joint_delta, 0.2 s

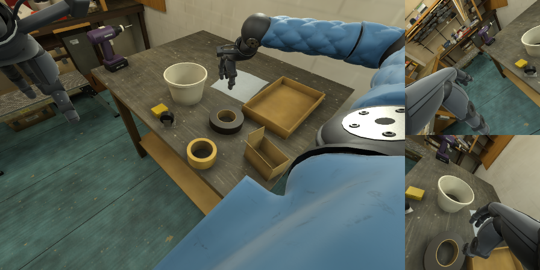R joints 64 91 -62 115 58 -69 61, 450 -514 194, -1 0 -100, 87 -50 -1, 50, tips 17 14 123, 27 80 125, 6 82 124, -16 83 121. L joints 111 7 -83 98 72 -97 89, 467 -51 346, 0 0 -100, -100 0 0, 96, tips 17 13 122, 29 -106 123, 6 -107 125, -18 -107 121. Torso joints 421. Camera 97 -56 552, 48 -45 -75, -69 -73 0

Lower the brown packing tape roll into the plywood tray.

R452474467461423532590505t500496500i500502500m500501500r500500500
